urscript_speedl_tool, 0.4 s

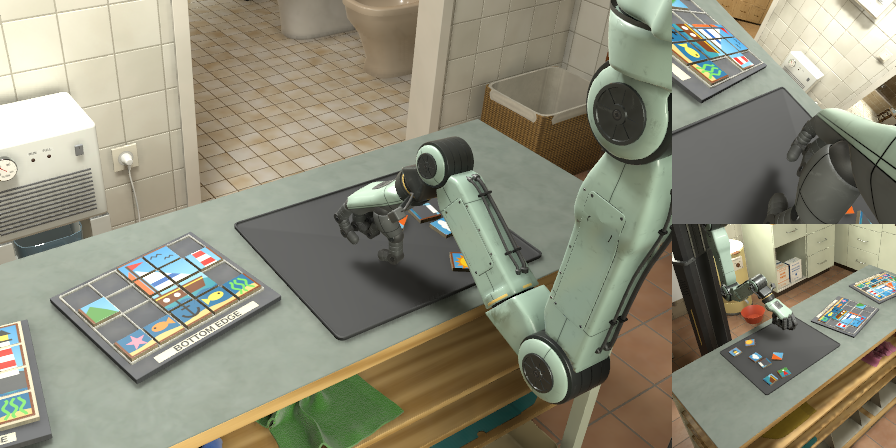R 90 841 1139, 2 100 2, -74 0 68, 29, tips 22 22 129, 22 90 131, 8 52 90, -13 48 80. Base. Camera 891, 2 57 82, 100 -4 0

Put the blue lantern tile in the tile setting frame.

speedl(in_tool([-0.098, -0.053, 0.003, 0.03, -0.05, 0.73]), a=5)
rq_move(190)
set_thumb([0.000, 0.000, 0.000])
set_index([0.000, 0.000, 0.000])
set_middle([0.000, 0.000, 0.000])
set_ring([0.000, 0.000, 0.000])
set_base([0.000, 0.000, 0.000])
